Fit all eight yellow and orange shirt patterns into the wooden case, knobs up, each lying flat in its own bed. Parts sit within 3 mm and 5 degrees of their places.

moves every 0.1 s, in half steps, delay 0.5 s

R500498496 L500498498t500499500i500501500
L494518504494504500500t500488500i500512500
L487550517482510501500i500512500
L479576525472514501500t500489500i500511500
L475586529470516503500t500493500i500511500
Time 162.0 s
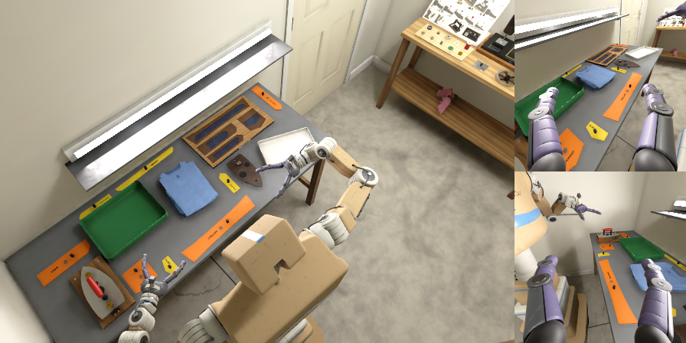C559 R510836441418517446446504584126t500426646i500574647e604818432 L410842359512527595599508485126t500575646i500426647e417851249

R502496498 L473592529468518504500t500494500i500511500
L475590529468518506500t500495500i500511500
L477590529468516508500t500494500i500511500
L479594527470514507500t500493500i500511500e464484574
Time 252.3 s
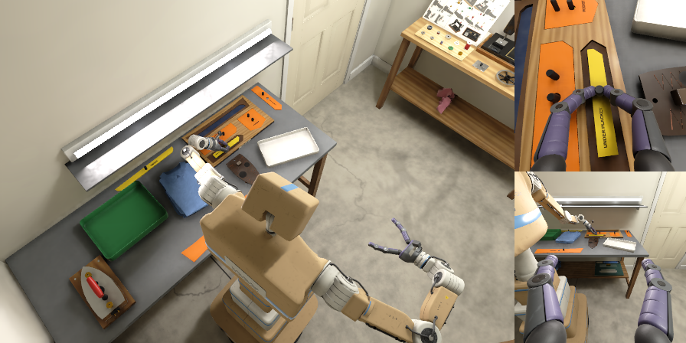C559 R621836385432517571573504569126t500426646i500574647e629819291 L456910539553573543561502421007t500511645i500487646e443855459

L500494500
L498488498
L498490498
L498498498
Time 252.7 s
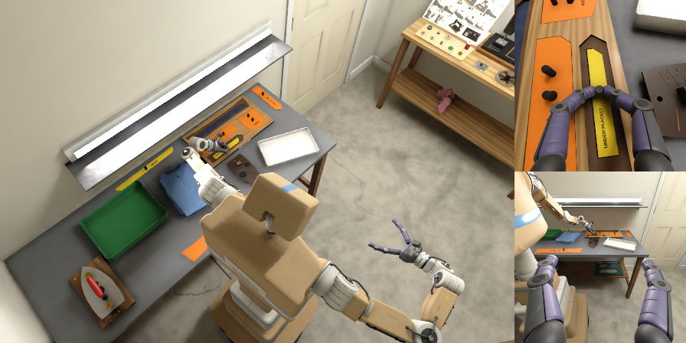C559 R621836385432517571573504569126t500426646i500574647e629819291 L456912539553573543561502421007t500511645i500487646e442855458

L500502500
L500504500
hold
L498500496
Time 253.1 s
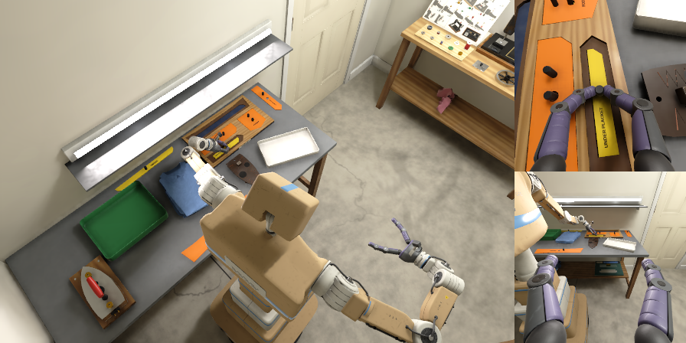C559 R621836385432517571573504569126t500426646i500574647e629819291 L456911539553573543561502421007t500511645i500487646e443855458

hold
hold
Lt500489495i500518492
L500502498t500499500i500501500
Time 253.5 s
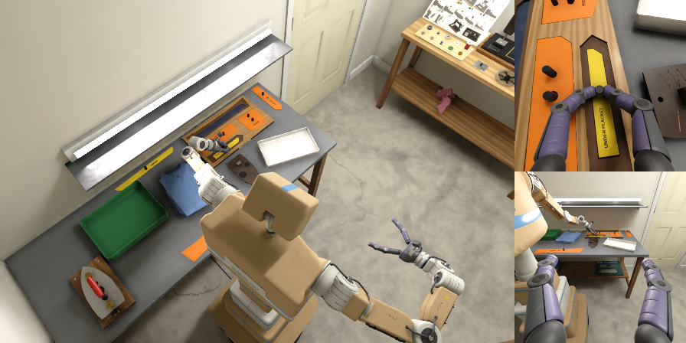C559 R621836385432517571573504569126t500426646i500574647e629819291 L456912539553573543561502421007t500511645i500488646e442855458

Lt500502500i500498500
L500500498t500504500i500496500
L500498498t500511500i500490500
L498494498500498500500t500517501i500486500
L490478496500494498500t500518500i500489500
L478462497500488498500t500513500i500493500
L458460498502478498500t500506500i500498500
L442470499502468498500t500498500
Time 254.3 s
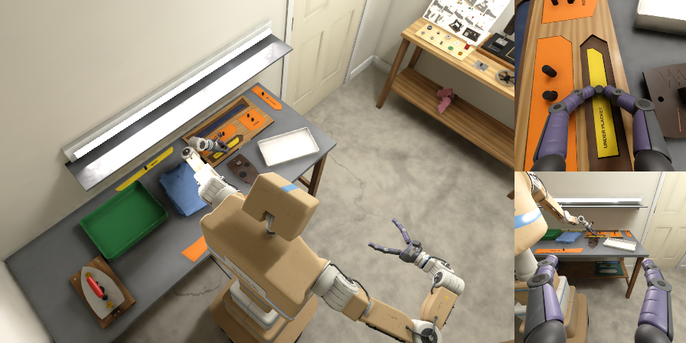C559 R621836385432517571573504569126t500426646i500574647e629819291 L456913539553573543561502421016t500515645i500483646e442855458

L432480497502464498500t500495500i500501500
L430486497502464498500
L434492497504464498500
L434492497504462498500
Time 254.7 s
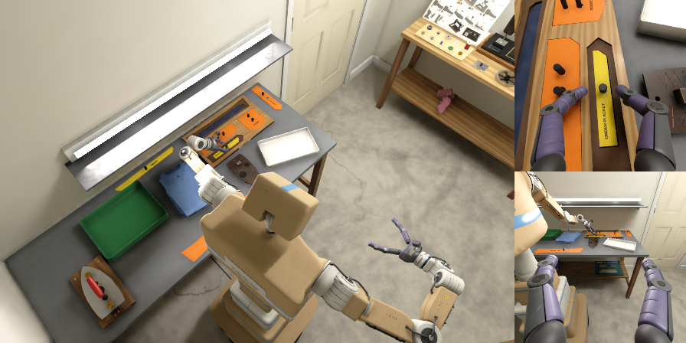C559 R621836385432517571573504569126t500426646i500574647e629819291 L451907539549572548568502427043t500533645i500472646e444856457

L434494495502462498500
L436494495502464500500
L434494493504462500500
L435492491504462500500
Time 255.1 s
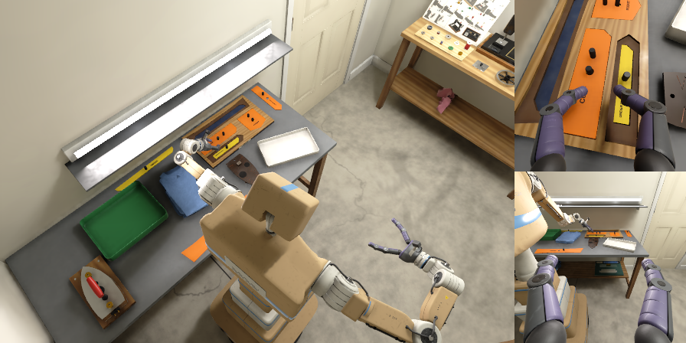C559 R621836385432517571573504569126t500426646i500574647e629819291 L436904540536571561585502448038t500528645i500473646e445859453

L437494489504462500500
L437494489504462500500
L439494487504464502500
L441494487504462502500
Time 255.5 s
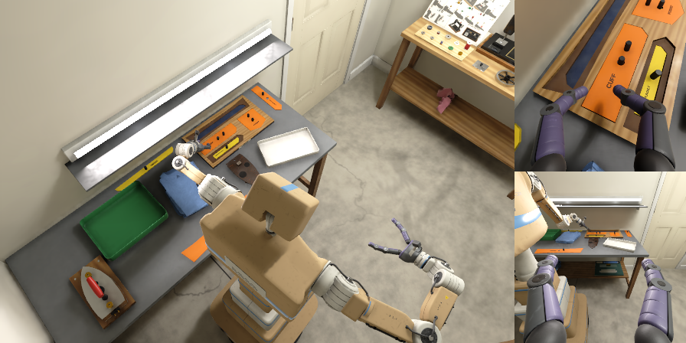C559 R621836385432517571573504569126t500426646i500574647e629819291 L422903539519569570596501473038t500528645i500473646e447863448

L441494485502462500500
L443494483502462500500
L441494479504462502500
L443494479504462502500
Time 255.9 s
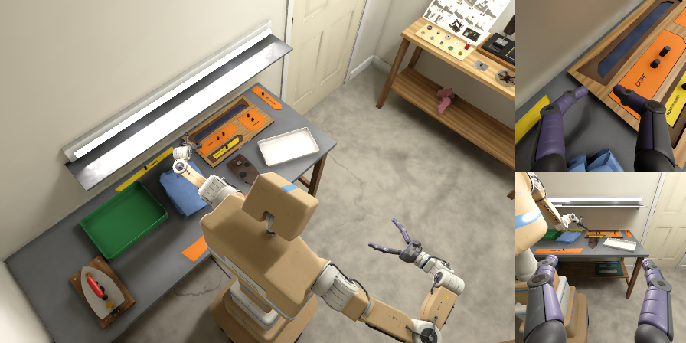C559 R621836385432517571573504569126t500426646i500574647e629819291 L408902537499567574600501500038t500528645i500473646e449866444

L445494477502464502500
L445494475502464502500
L445494473504462502500
L445494473504462502500
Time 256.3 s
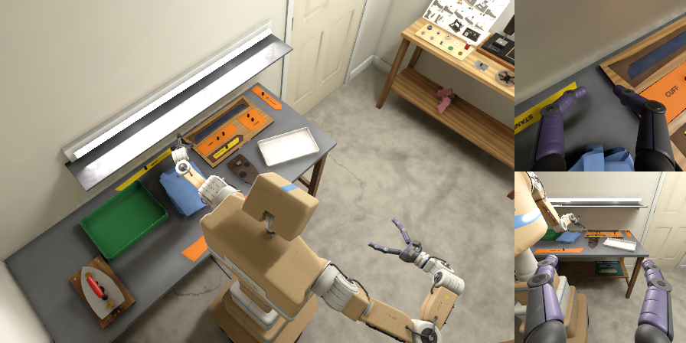C559 R621836385432517571573504569126t500426646i500574647e629819291 L395901533478565572596501528038t500528645i500473646e450868440

L447496471502462502500
L448494468502462504500
L448494468502462504500
L446494467502462502500
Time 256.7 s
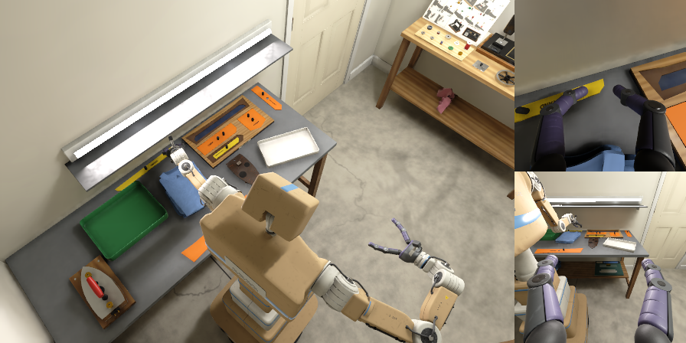C559 R621836385432517571573504569126t500426646i500574647e629819291 L383900528459564566585500553038t500528645i500473646e449869438

L446494465502462502500
L450496464500462502500
L450496464500462504500
L448500464500462504500
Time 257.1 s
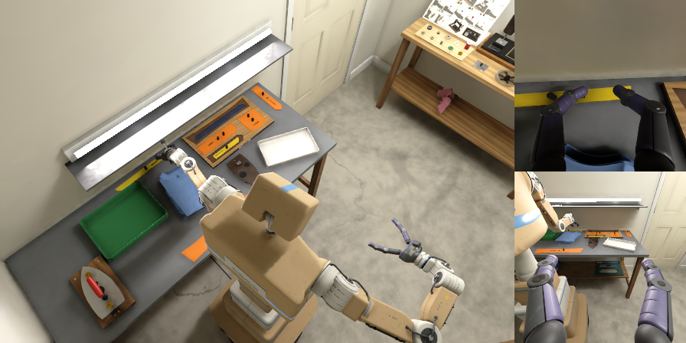C559 R621836385432517571573504569126t500426646i500574647e629819291 L371899522442561553567500574038t500528645i500473646e447868439

L452508466500464502500
L459512470500470502500
L477508481500482502500
L492502492
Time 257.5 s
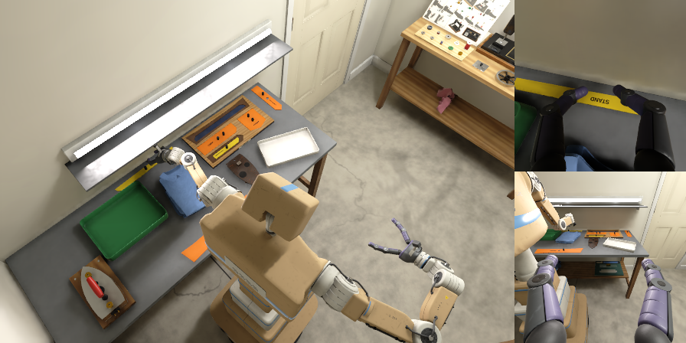C559 R621836385432517571573504568126t500426646i500574647e629819291 L360899514428560536545500589038t500528645i500473646e444865444

hold
hold
hold
hold
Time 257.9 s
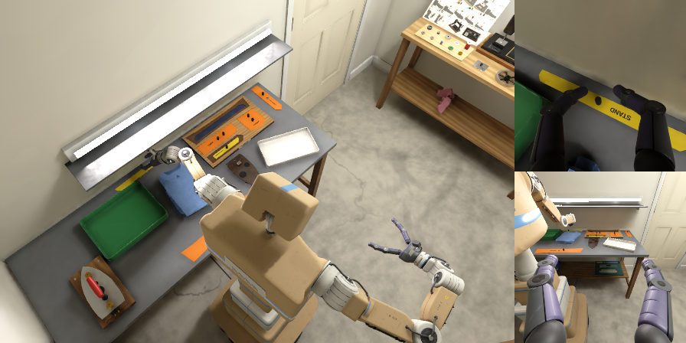C559 R621836385432517571573504568126t500426646i500574647e629819291 L351901508421558520525500597038t500528645i500473646e441861450

L500522500t500496500i500504500
L502546500502500498500
L502548500i500504500
L500540498t500497500i500504500
L500530498500500500500t500497500i500504500
L500522498t500497500i500504500
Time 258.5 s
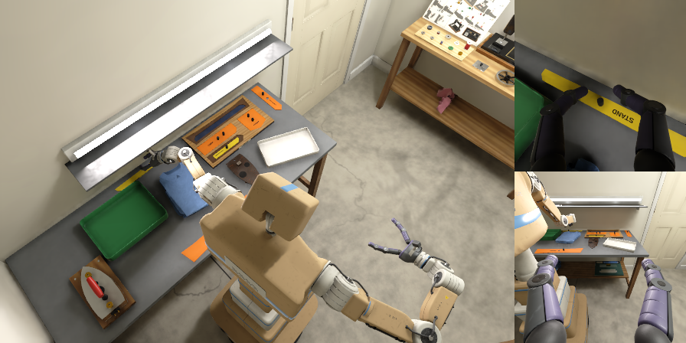C559 R621836385432517571573504569126t500426646i500574647e629819291 L351901508421558520525500597038t500528645i500473646e441860450

Lt500497500i500504500
Lt500497500i500504500
Lt500497500i500504500
Lt500497501i500504500
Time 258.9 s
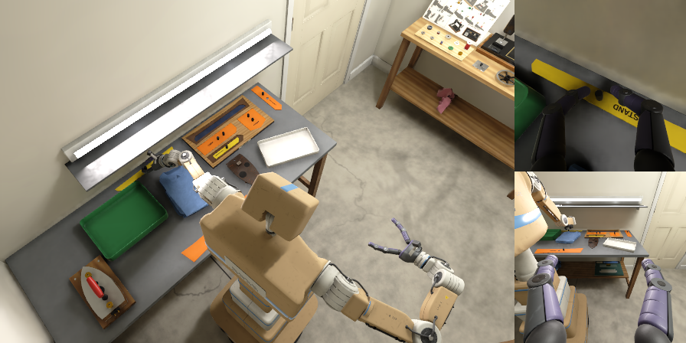C559 R621836385432517571573504569126t500426646i500574647e629819291 L351912508422559520525500597028t500523645i500478646e440860451

Lt500497501i500504500
Lt500496500i500505500
Lt500495500i500505500
Lt500495500i500505500
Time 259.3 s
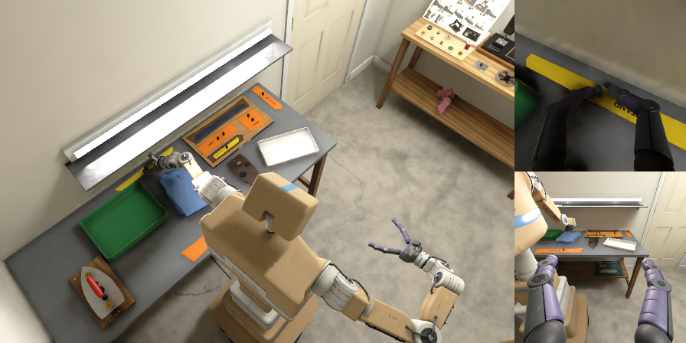C559 R621836385432517571573504569126t500426646i500574647e629819291 L352914508422559520525500597020t500519645i500483646e440859451

L500494498t500495498i500508497
L500476498t500487494i500520490
L504454498500504500500t500479488i500531481e507514482
L522432493502512500500t500478488i500532480
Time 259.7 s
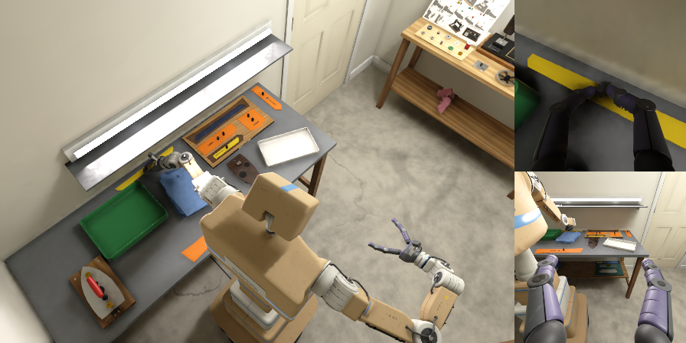C559 R621836385432517571573504569126t500426646i500574647e629819291 L352914508422559520525500597011t500515646i500487647e440859451

L541422488502522500500t500477488i500533480
L557434485500530502500t500478489
L567456485500536502500
L569478487500538500500
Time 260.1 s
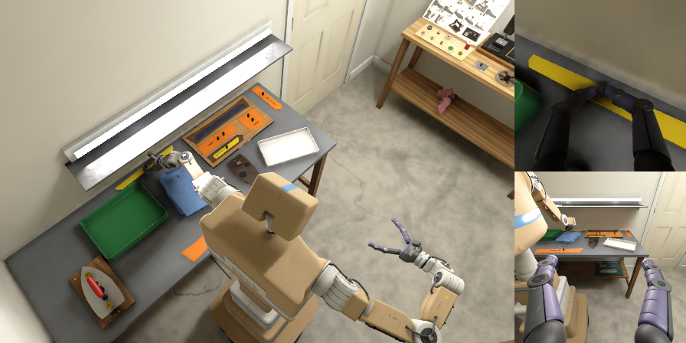C559 R621836385432517571573504569126t500426646i500574647e629819291 L352909508422559521526500597008t500513646i500489646e441861449

L569490487500538500500e532526422
L567496487500540500500
L566498491500540500500
L566500493500540500500
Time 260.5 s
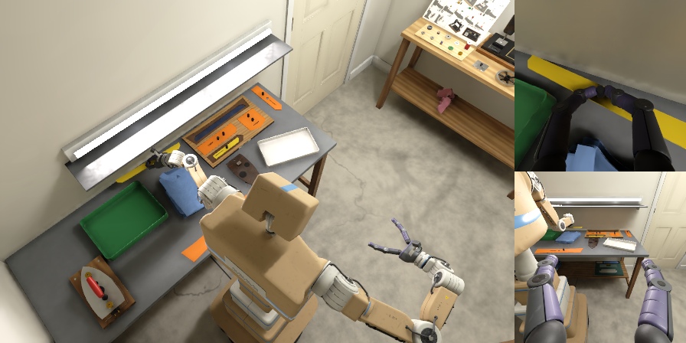C559 R621836385432517571573504569126t500426646i500574647e629819291 L364896506428558537545499589007t500513645i500489646e448869436

L564500495502538500500
L562500497502538500500
L562500501500540500500
L560500505500542498500
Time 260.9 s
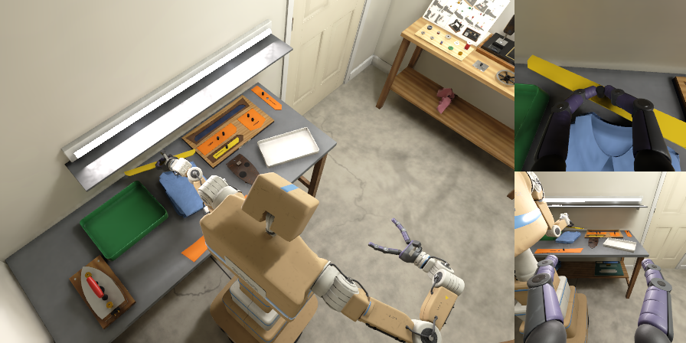C559 R621836385432517571573504569126t500426646i500574647e629819291 L379894504441558556569500573007t500513645i500489646e455873420

L558502507500540498500e469498477
L557502511500540498500
L557502515500540498500
L555502517500540496500
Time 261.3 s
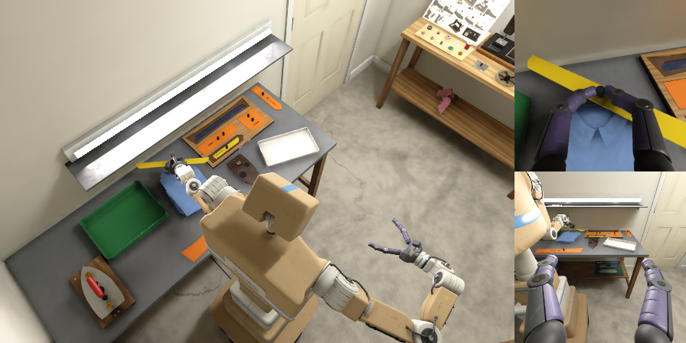C559 R621836385432517571573504569126t500426646i500574647e629819291 L393894504458558570586501551007t500513645i500489646e459874412

L553502519500542496500
L549500522500542498500
L547500526500540498500
L547500528500540498500
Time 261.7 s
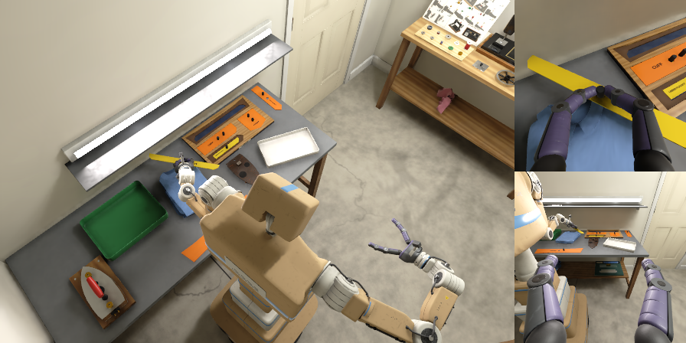C559 R621836385432517571573504569126t500426646i500574647e629819291 L406894506479558579597501525007t500513645i500489646e452874408

L545498530500540498500
L546498532500540498500e439480531
L544502534500540498500e429472527
L544508532500538498500e436468533
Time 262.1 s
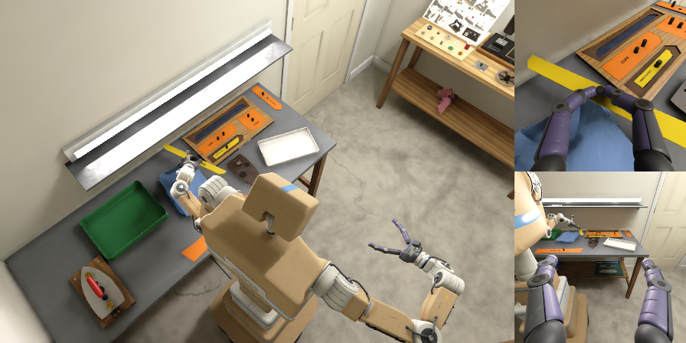C559 R621836385432517571573504569126t500426646i500574647e629819291 L418894511503558581600501496007t500513645i500489646e442872410

L542514532500536498500
L531530527500530500500
L521538519500522500500
L510526508
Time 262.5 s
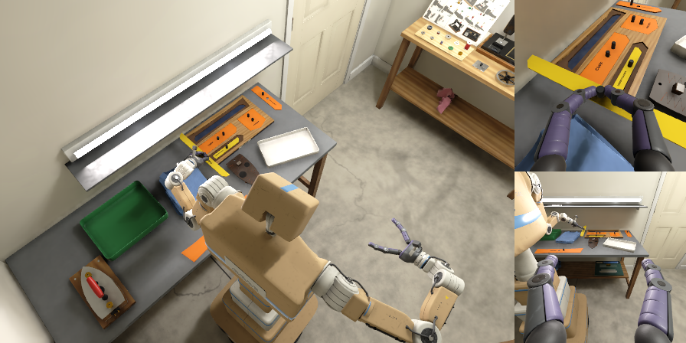C559 R621836385432517571573504569126t500426646i500574647e629819291 L429895518527558577594500467007t500513645i500489646e430868417

hold
L500498498
hold
L498500500
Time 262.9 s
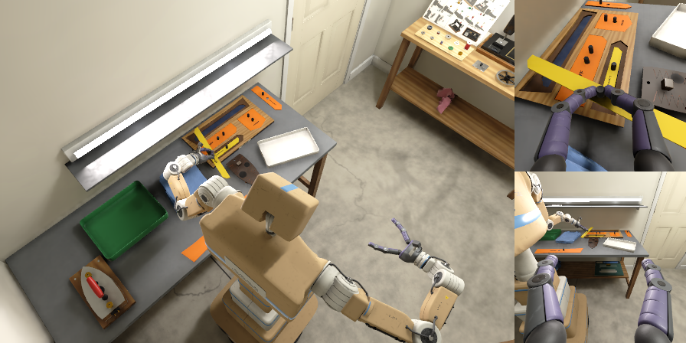C559 R621836385432517571573504568126t500426646i500574647e629819291 L437901524543559569585500447007t500513645i500489646e423863425

L498514500502502500500
L500530500502504502500
L500532500
L500524498
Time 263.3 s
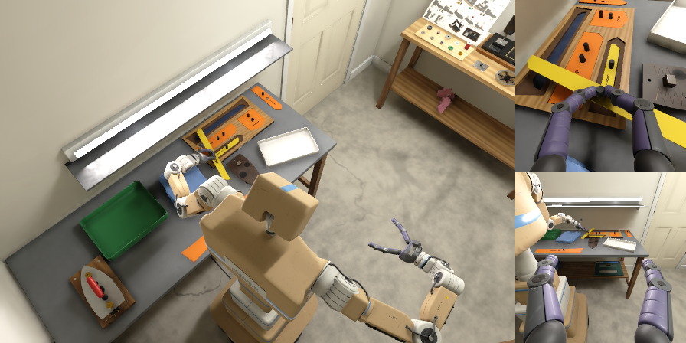C559 R621836385432517571573504568126t500426646i500574647e629819291 L438902524544558568584500446007t500513645i500489646e423863426

L498510498
hold
hold
hold
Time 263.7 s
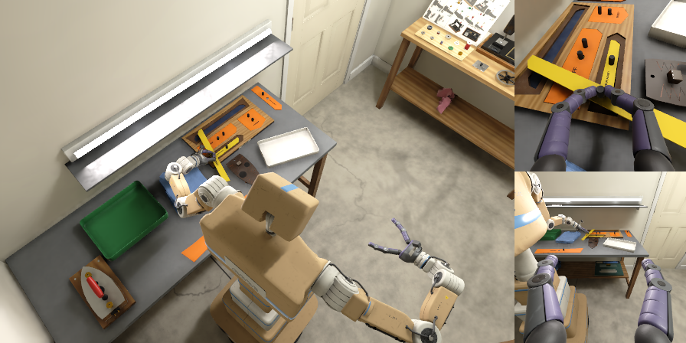C559 R621836385432517571573504568126t500426646i500574647e629819291 L438908524545558568583501445007t500513645i500489646e424863426

L500498498t500489495i500518492
Lt500499500i500501500
Lt500502500i500498500
Lt500504500i500496500
Lt500510500i500489500
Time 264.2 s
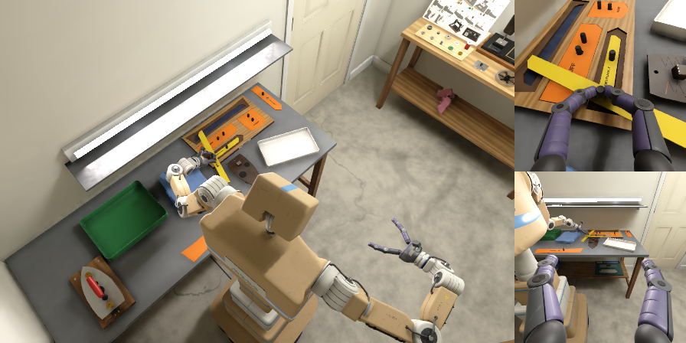C559 R621836385432517571573504569126t500426646i500574647e629819291 L438909524544558568584501445008t500513645i500489646e424864426

Lt500515500i500485500
Lt500510500i500489500
hold
hold
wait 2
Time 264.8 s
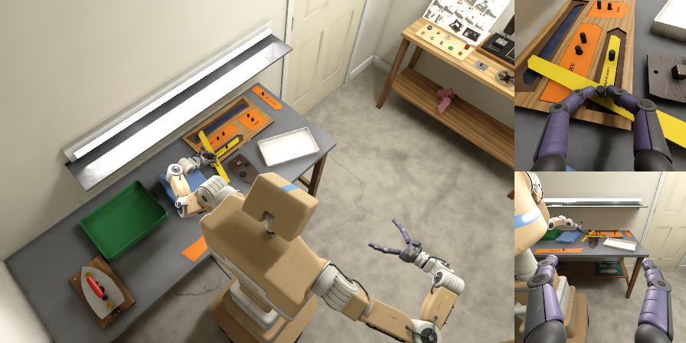C559 R621836385432517571573504568126t500426646i500574647e629819291 L438909524544558568584501445022t500520646i500482647e424864426

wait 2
L498496500
L498486500500496500500
L500472498500488500500
L502466496500480500500
L502470498500472500500
L502478500500466500500
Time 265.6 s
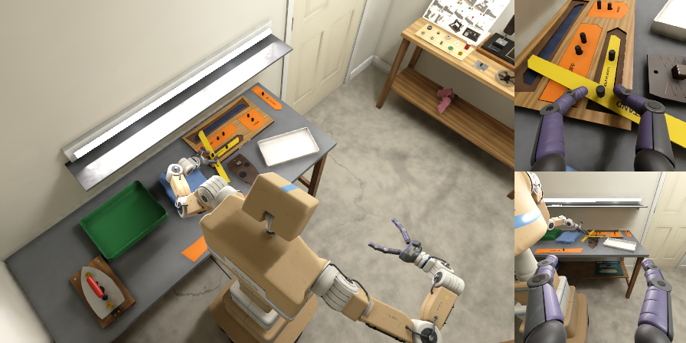C559 R621836385432517571573504569126t500426646i500574647e629819291 L438909524544558568584501445038t500528646i500473647e424864426

L504482500500464500500
L504486498500464500500
L502490498500464500500
L502492500500464500500
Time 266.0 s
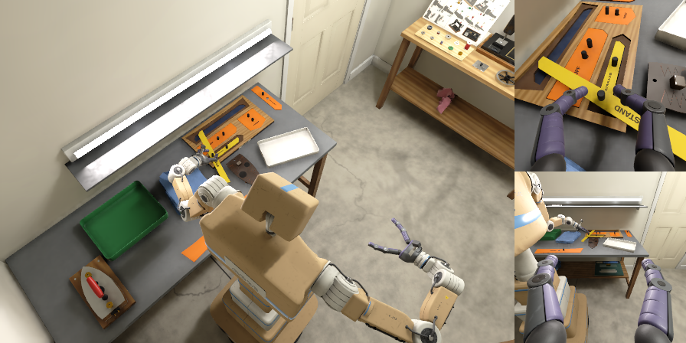C559 R621836385432517571573504568126t500426646i500574647e629819291 L438904524534559573590501457038t500528646i500473647e429867421

L502492500500462500500
L502492500500464500500
L502494500500464500500
L502494500500462500500
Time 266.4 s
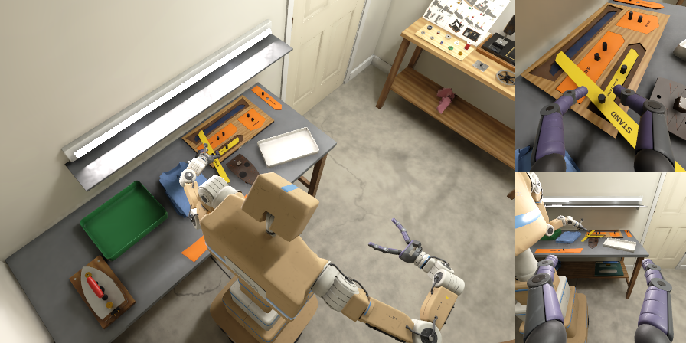C559 R621836385432517571573504568126t500426646i500574647e629819291 L438901524514559579598501482038t500528646i500473647e442872416

L502494500500462502500
L502496500498464502500
L500498500498464500500
L500496502498462500500
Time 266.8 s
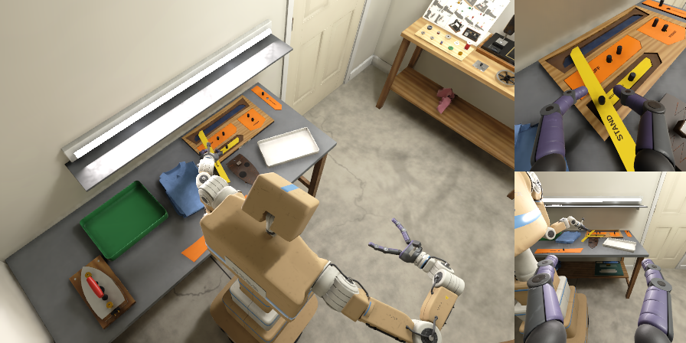C559 R621836385432517571573504568126t500426646i500574647e629819291 L438900525493559580600500509038t500528646i500473647e456874412

L500494502498462502500
L500494502498462502500
L498494502498462502500
L498494502496462500500
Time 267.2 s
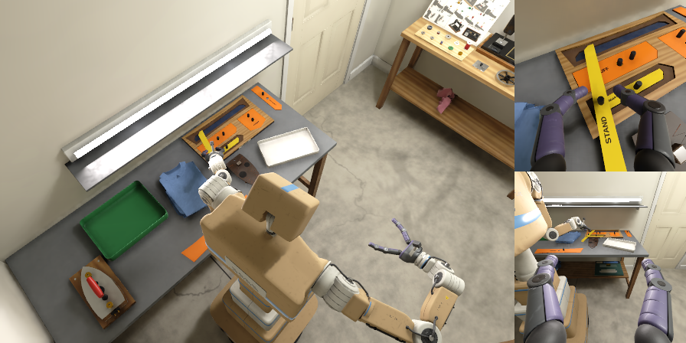C559 R622836385432517571573504568126t500426646i500574647e629819291 L439899524473560575594499535038t500528646i500473647e467873416

L500492504496464500500
L500492504498464500500
L498490504498462500500
L498488502498464498500e541454562
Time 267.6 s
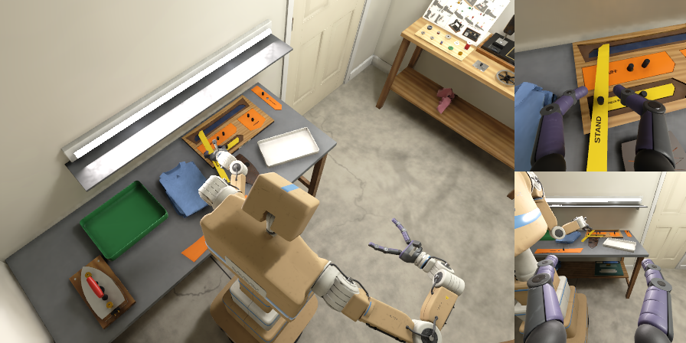C559 R622836385432517571573504568126t500426646i500574647e629819291 L439898524454561565581499559038t500528646i500473647e477870426

L500488504498464498500e543446562
L502494502498468498500e537444558
L500504502498472498500e526448551
L500508502500480496500
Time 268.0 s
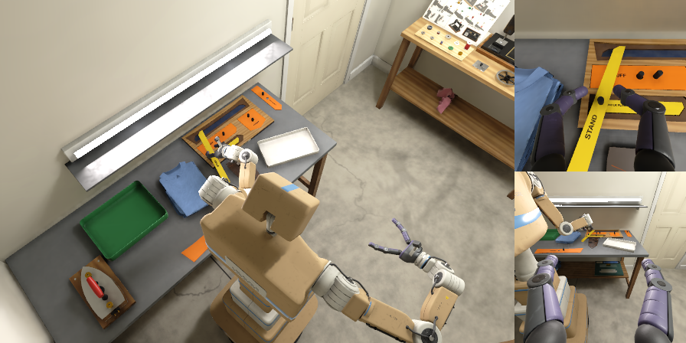C559 R622836385432517571573504568126t500426646i500574647e629819291 L439897525439562549562500578038t500528646i500473647e486863439

L500504502500490498500
hold
hold
hold
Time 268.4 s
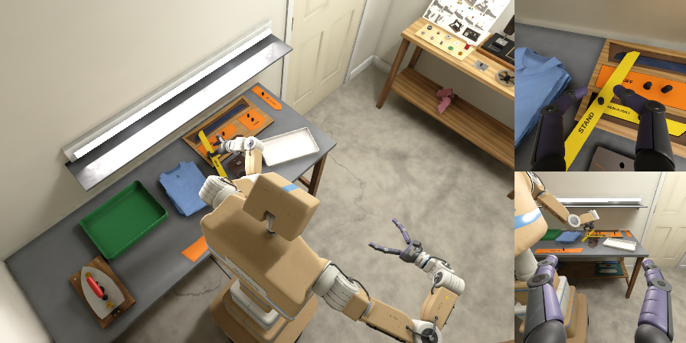C559 R622836385432517571573504568126t500426646i500574647e629819291 L439896525430563532542500591038t500528646i500473647e494852450

hold
hold
L496500500
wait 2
L496498498
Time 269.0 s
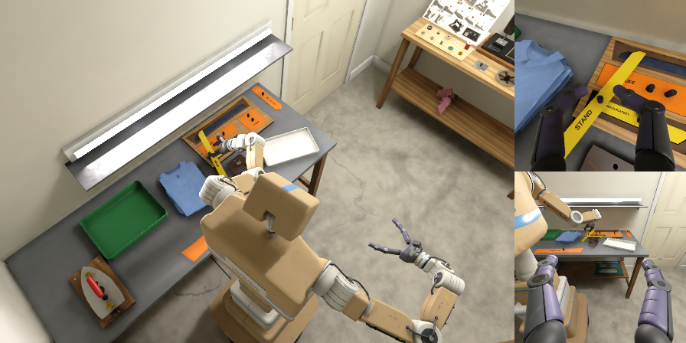C559 R622836385432517571573504569126t500426646i500574647e629819291 L440897525429564529538500593038t500528646i500473647e494850453

hold
L498502500t500496500i500505500
L498522500
L498542498t500496500i500505500
L500546498t500496500i500505500
L500540498t500496500i500505500
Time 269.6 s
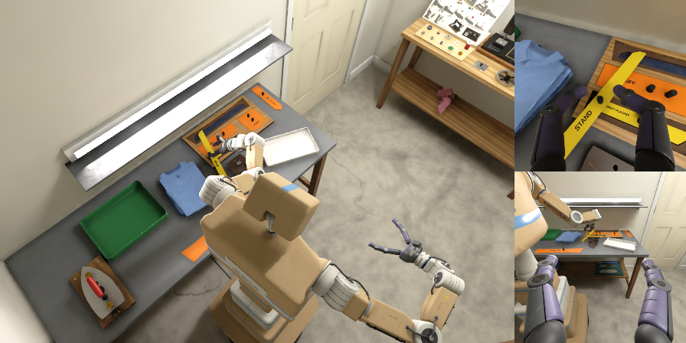C559 R622836385432517571573504569126t500426646i500574647e629819291 L439897525429564529538500593038t500528646i500473647e494850453

L498530498t500496500i500505500
L498520498t500496500i500505500
L498510500t500496500i500505500
Lt500496500i500505500
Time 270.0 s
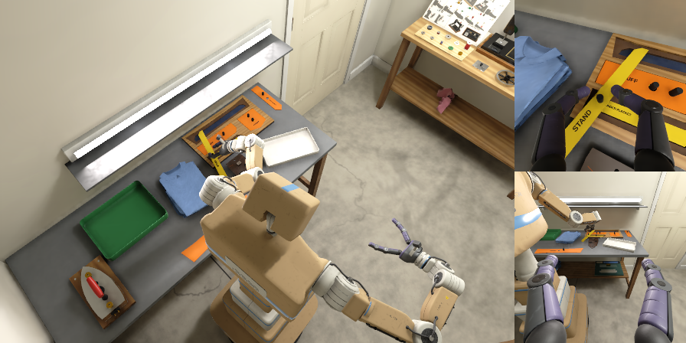C559 R622836385432517571573504569126t500426646i500574647e629819291 L440903525429564529538500593029t500524646i500478647e492851453

Lt500496500i500505500
Lt500496500i500505500
Lt500496500i500502500
Lt500493497i500512495
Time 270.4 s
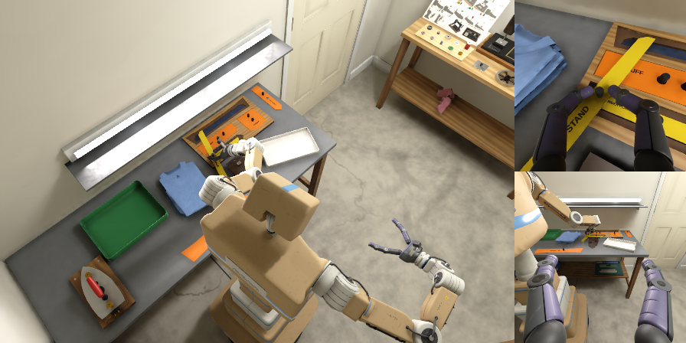C559 R622836385432517571573504569126t500426646i500574647e629819291 L440909525429564529538500593018t500519646i500483647e491851453

Lt500485492i500524487
Lt500478488i500534479
L496494498i500532481
L498480498i500532481
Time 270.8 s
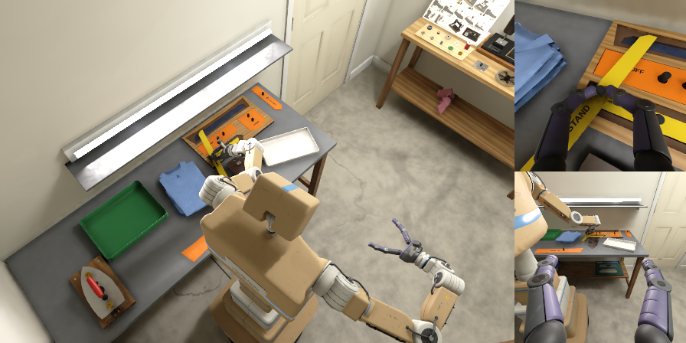C559 R622836385432517571573504569126t500426646i500574647e629819291 L440909525429564529538500592011t500515646i500487647e491851453

L496462500500502500500
L482444509500508500500
L465434516500514500500
L445446525500524500500
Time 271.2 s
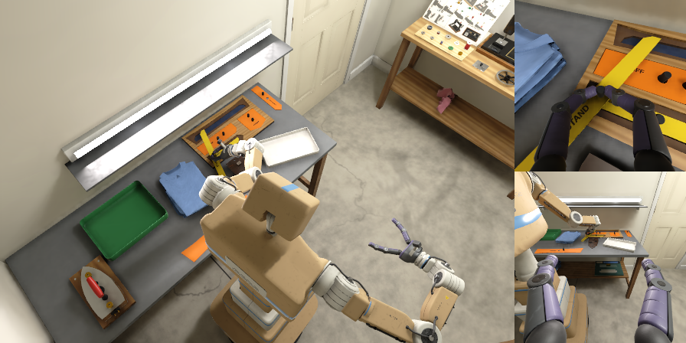C559 R622836385432517571573504569126t500426646i500574647e629819291 L440909525429564529538500592007t500513645i500489646e491852453

L433466531500532500500
L427476528500534500500
L431482517502534500500
L436484503502534500500
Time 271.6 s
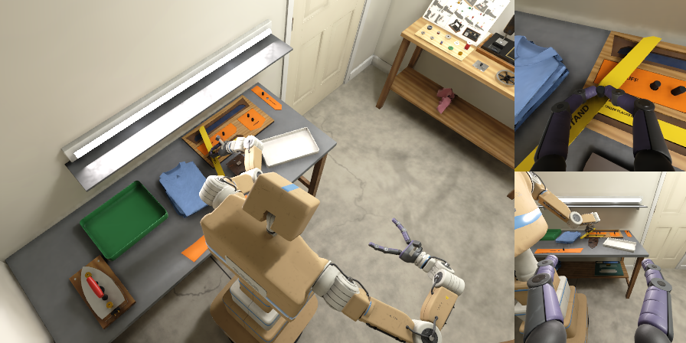C559 R622836385432517571573504569126t500426646i500574647e629819291 L436899527431564533543500590007t500513645i500489646e492852452

L439482491502536500500
L445482475500536500500
L448482462500534500500
L450484450502534500500
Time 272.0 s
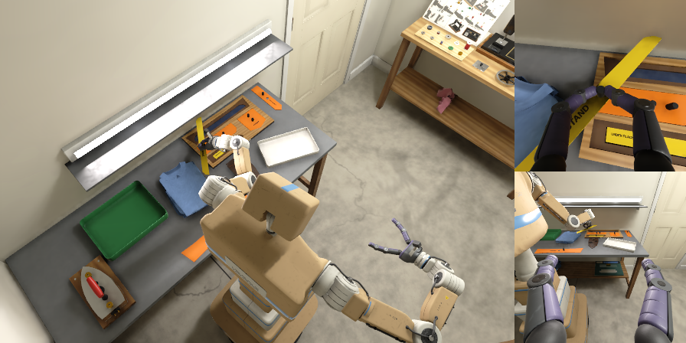C559 R621836385432517571573504569126t500426646i500574647e629819291 L422893533441564549563500577007t500513645i500489646e482859449

L453488444502534500500
L461506446500528502500
L474524457500520502500
L491520478502512500500
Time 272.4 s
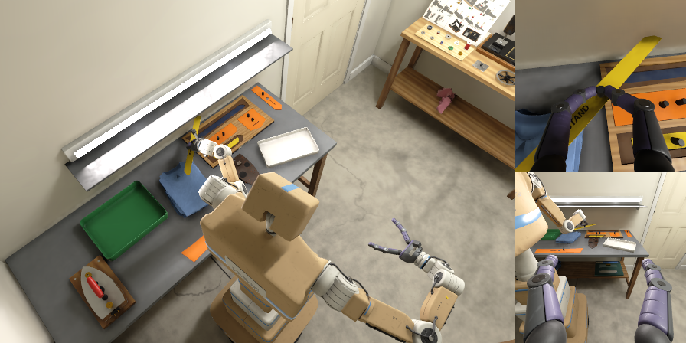C559 R621836385432517571573504569126t500426646i500574647e629819291 L411890529455564562581500558007t500513645i500489646e472867441

L500508492
L498500498500502500500
hold
B501500500
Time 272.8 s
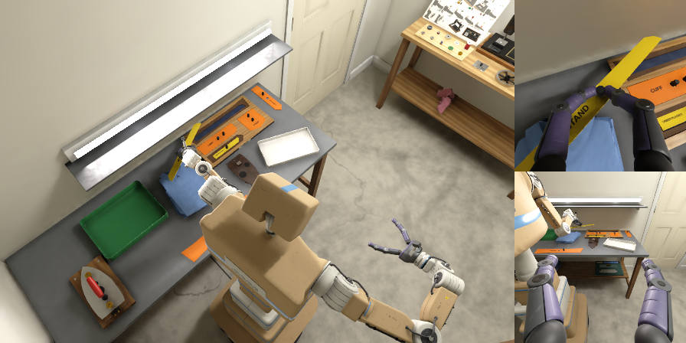C559 R621836385432517571573504569126t500426646i500574647e629819291 L403891519468564570591501541007t500513645i500489646e474868437

B504500499
B510501498
L500498500 B516502498
B523503497
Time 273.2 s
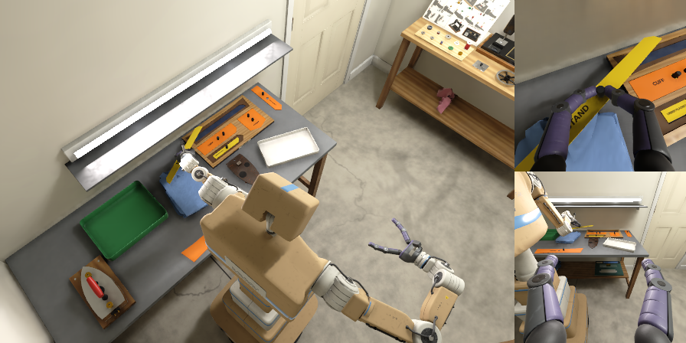C559 R621836385432517571573504569126t500426646i500574647e629819291 L403892518470564571592500539007t500513645i500489646e475867438

B529503495
B535504494
B539505494
B544505493
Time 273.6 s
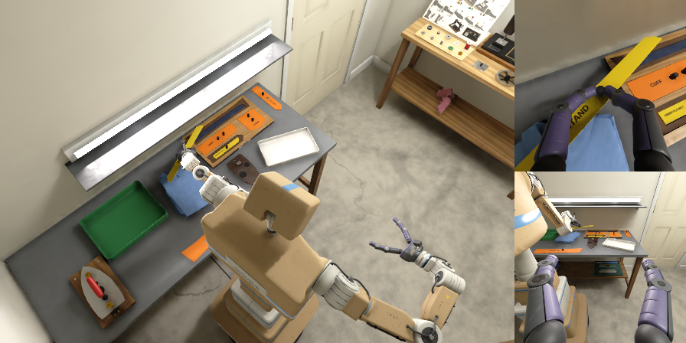C559 R624836387432517572573504568126t500426646i500574647e631819294 L406892521470564571592500538007t500513645i500489646e478867442

B546505492
B548505492
B550505492
B549505492
